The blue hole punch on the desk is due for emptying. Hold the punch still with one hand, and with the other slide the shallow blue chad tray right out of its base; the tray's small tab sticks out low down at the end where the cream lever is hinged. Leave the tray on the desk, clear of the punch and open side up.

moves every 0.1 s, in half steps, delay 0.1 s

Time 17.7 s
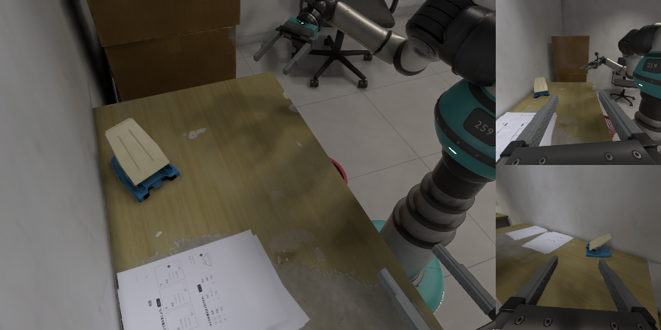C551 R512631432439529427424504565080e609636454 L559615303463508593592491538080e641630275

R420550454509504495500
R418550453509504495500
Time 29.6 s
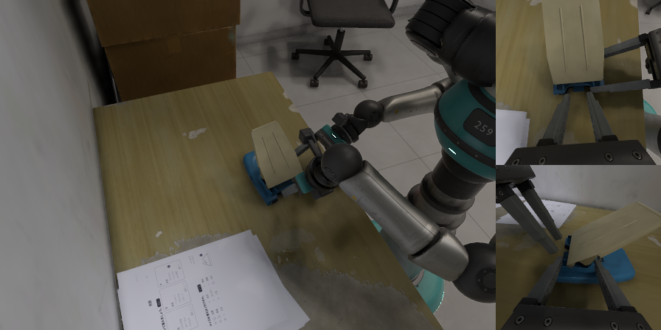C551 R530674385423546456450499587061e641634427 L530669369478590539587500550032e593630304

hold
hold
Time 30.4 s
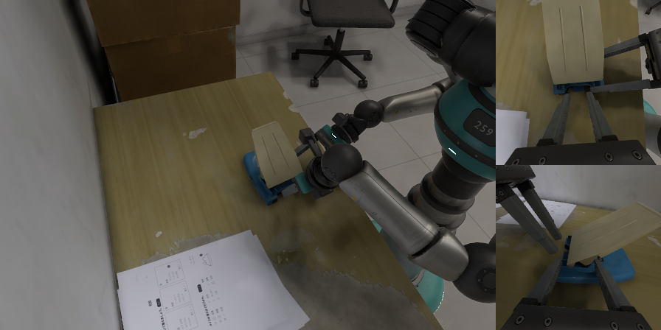C551 R530674385423546456450499587061e641634427 L530669369478590539587500550032e593630304

hold
hold
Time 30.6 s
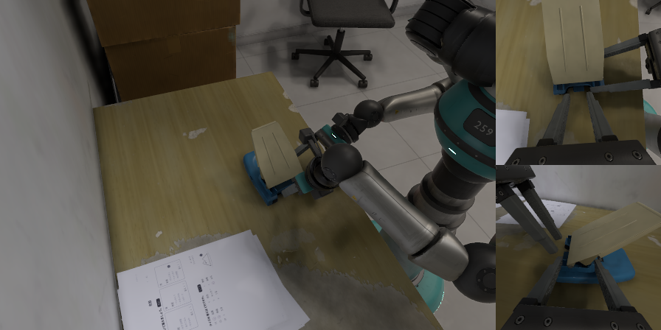C551 R530674385423546456450499587061e641634427 L530669369478590539587500550032e593630304

L499506502
R500502500 L498514504
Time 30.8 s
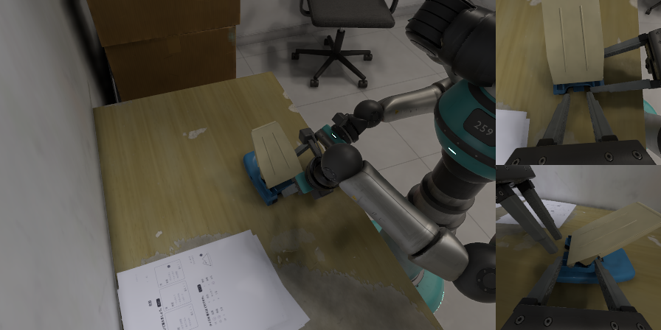C551 R530674385423546456450499587061e641634427 L530670369478590539587500550032e593630304

L497524507
L493528510
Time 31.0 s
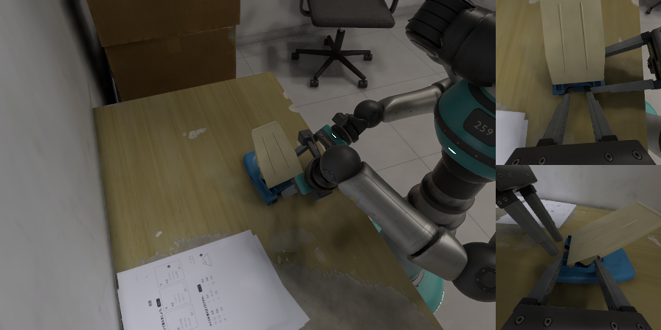C551 R530674385423546456450499587061e641634427 L529671370478590538587500550032e594630305

L493532510
L496534514498500499500
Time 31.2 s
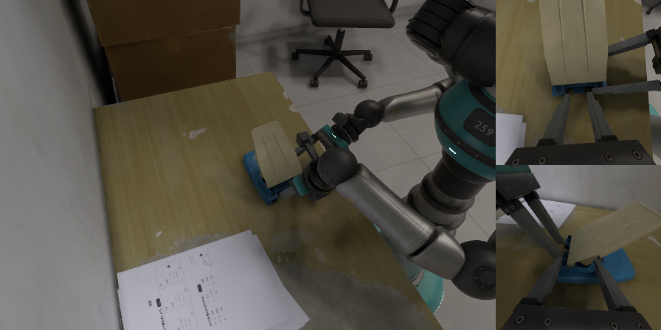C551 R530674385423546456450499587061e641634427 L528675371478590539587499550032e594632307

L498524510
L498520508
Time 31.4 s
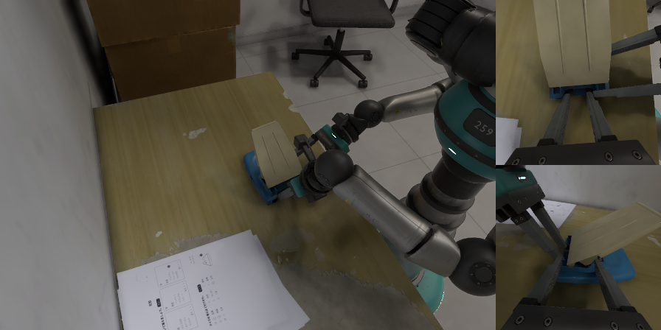C551 R530674385423546456450499587061e641634427 L528677372478590538587500550031e594632308

L499514506
L500510504
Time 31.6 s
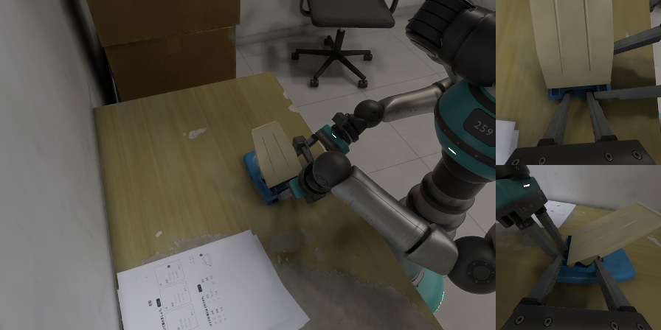C551 R530674385423546456450499587061e641634427 L528678372478590538587500550031e594633309

hold
hold
L499504506500500500497
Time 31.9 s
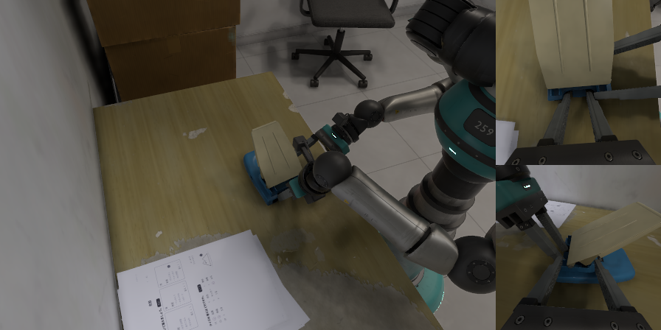C551 R531674385423546456450499587061e641634427 L528678372478590538587500550031e594633309

L499500506500500500469
hold
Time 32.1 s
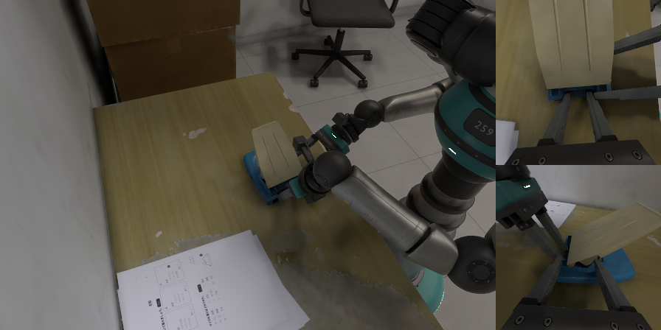C551 R531674385423546456450499587061e641634427 L528678372478590538587500550031e594633309

R500502500 L498500504
hold
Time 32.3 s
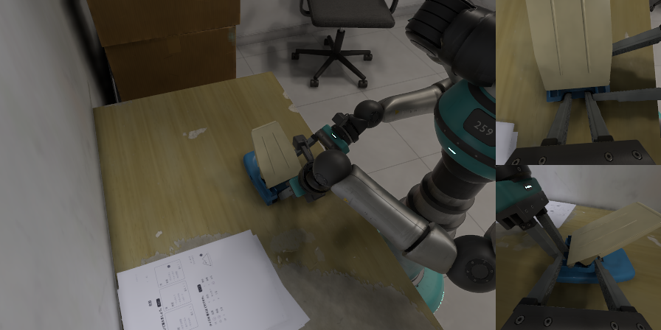C551 R530674385423546456450499587061e641634427 L528678373478590538587500550025e593633309

L499500502
L501500498
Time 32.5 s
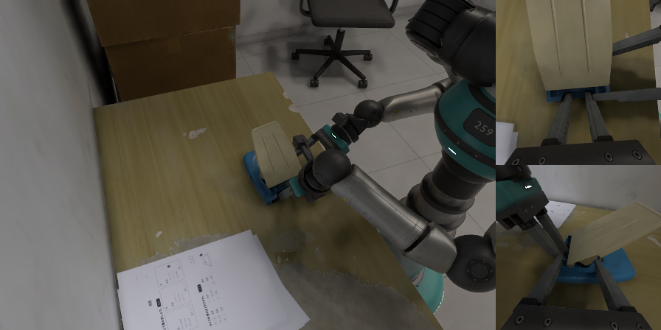C551 R530674385423546456450499587061e641634427 L528678373478590538587500550025e593633309

L503500493
L511500481
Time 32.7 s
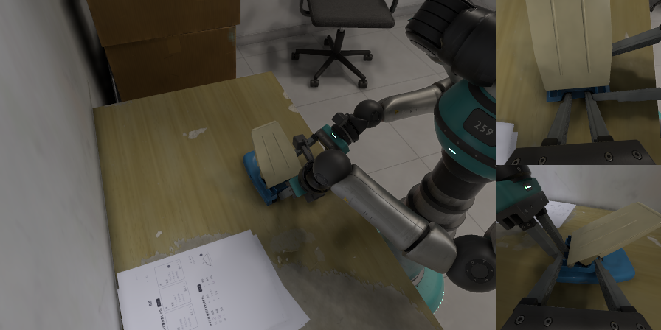C551 R530674385423546456450499587061e641634427 L528678373478590538587500550025e594633309

L516500470
L524500454
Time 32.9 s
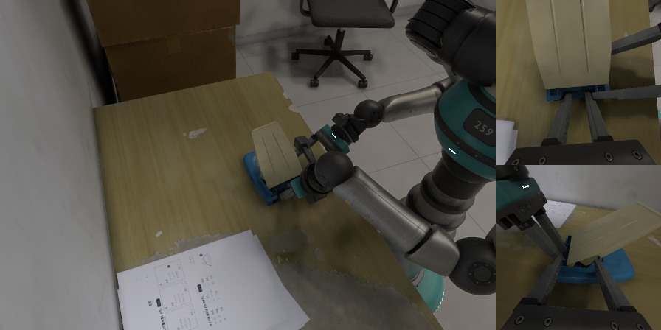C551 R531674385423546456450499587061e641634427 L529678372478590538587500550025e595633308

L531500444
L536500437e541500446
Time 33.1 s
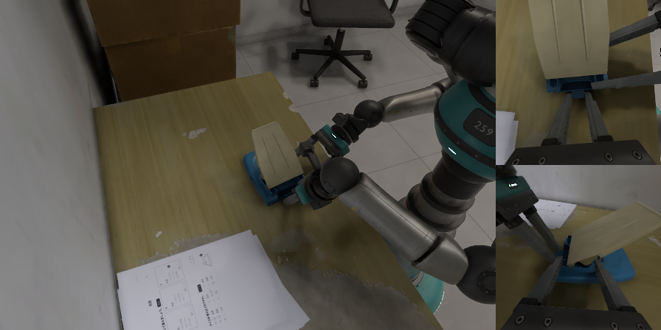C551 R530674385423546456450499587061e641634427 L532678366478590538587500550025e600634301

L536502437e540496448
L531502444496500498500
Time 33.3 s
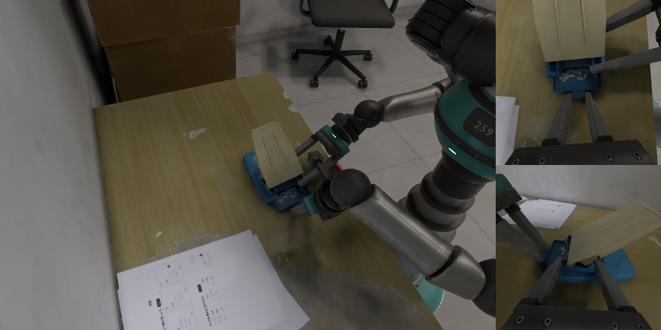C551 R530674385423546456450499587061e641634427 L536678359478590538587500550025e604634295

L528504454495500496500
L519504469
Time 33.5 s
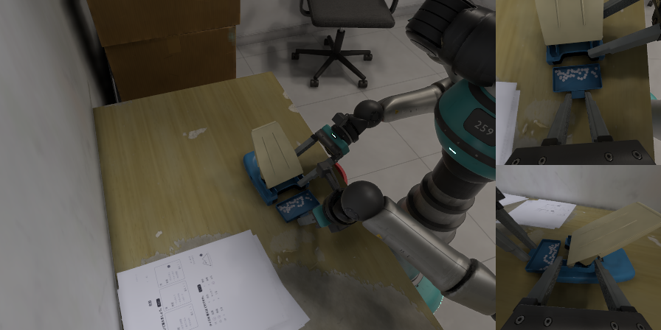C551 R530674385423546456450499587061e641634427 L539678354478590537587501550025e606634293

L510504483
L504506491496500498500
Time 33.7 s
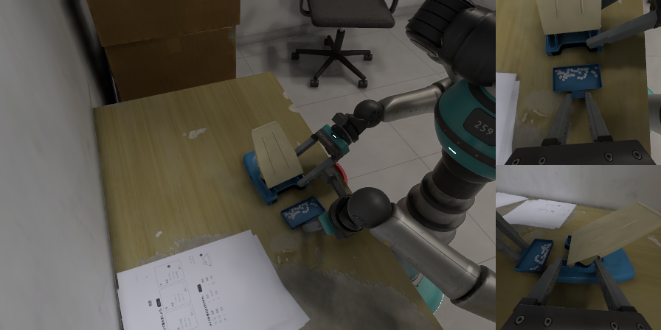C551 R530674385423546456450499587061e641634427 L541678350479590537587500550025e609634290

hold
hold
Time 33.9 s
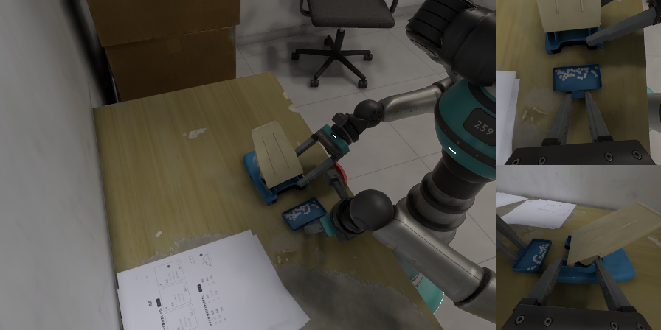C551 R530674385423546456450499587061e641634427 L541678350479591536587500550025e609633290

hold
hold
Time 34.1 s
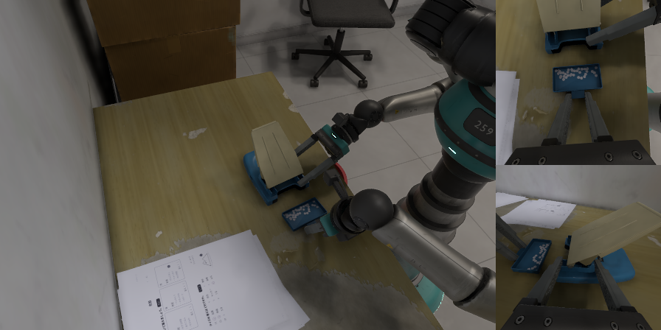C551 R530674385423546456450499587061e641634427 L541678350479591536587500550025e609633290

hold
L500504496498500499510
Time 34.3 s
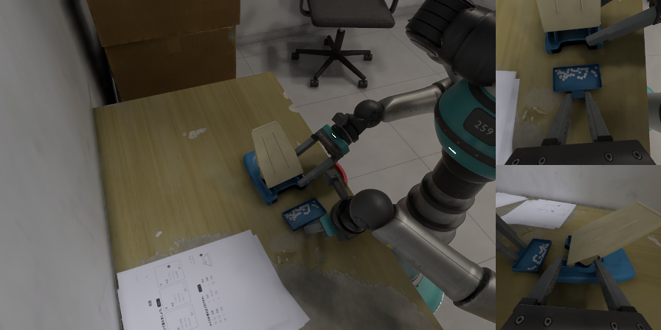C551 R530674385423546456450499587061e641634427 L541678350479591536587500550025e609633290

hold
hold
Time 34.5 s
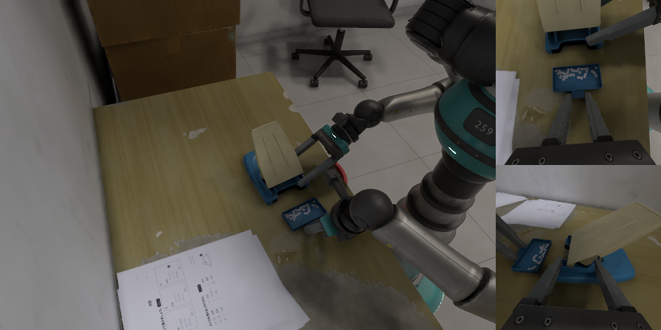C551 R530674385423546456450499587061e641634427 L541678350479591536587500550025e609633290

hold
L497504496498498499511
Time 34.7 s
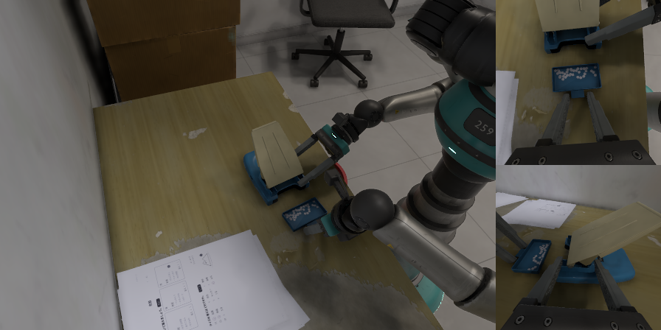C551 R531674385423546456450499587061e641634427 L542678350479591537587500549034e609633290

L500494491
L500478485498500499524
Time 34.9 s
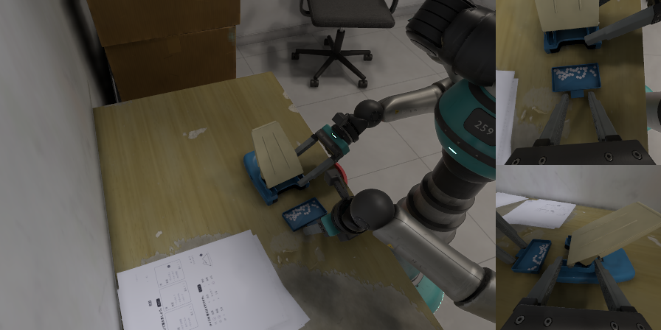C551 R531674385423546456450499587061e641634427 L542678350480591536587500550042e609633290

R500494500 L507450481
R499486502 L514428474500500500526
